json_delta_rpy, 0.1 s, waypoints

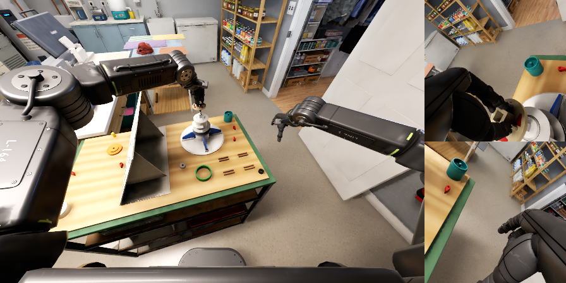R 575 -280 153, 0 0 -100, 100 0 0, 61, tips 13 -11 103, 12 89 104, 6 37 62, -8 34 56, -18 32 50. L 668 53 240, -1 0 -100, -95 31 1, 16, tips 13 -21 105, 22 -45 106, 6 -53 104, -9 -36 47, -18 -35 43. Base. Head 0 49. Camera 133 -1 589, 66 0 -75, 0 -100 0

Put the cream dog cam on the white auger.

{"right": {"position": {"x": 0.1, "y": 0.2, "z": 0.0}, "rotation": {"roll": 0.9, "pitch": -0.1, "yaw": 0.1}, "grip": 0.75, "thumb": {"thumb_x": -0.8, "thumb_y": 0.9, "thumb_z": 0.1}, "index": {"index_x": 0.0, "index_y": -0.8, "index_z": 0.3}, "middle": {"middle_x": 0.0, "middle_y": 0.0, "middle_z": 0.1}, "ring": {"ring_x": 0.0, "ring_y": 0.4, "ring_z": -0.3}, "little": {"little_x": 0.3, "little_y": 0.0, "little_z": -0.5}}, "left": {"position": {"x": -0.5, "y": -0.6, "z": -0.1}, "rotation": {"roll": 0.0, "pitch": -0.9, "yaw": 0.5}, "grip": 0.01, "thumb": {"thumb_x": 3.0, "thumb_y": -15.0, "thumb_z": -4.0}, "index": {"index_x": -5.1, "index_y": 11.9, "index_z": -5.0}, "middle": {"middle_x": -0.3, "middle_y": 2.8, "middle_z": -1.0}, "ring": {"ring_x": 0.7, "ring_y": 0.6, "ring_z": 0.6}, "little": {"little_x": 0.6, "little_y": 1.0, "little_z": 0.9}}, "base": {"forward": -0.1, "left": 0.4, "turn_left": 0.0}, "head": {"pan": 0.1, "tilt": 0.0}}
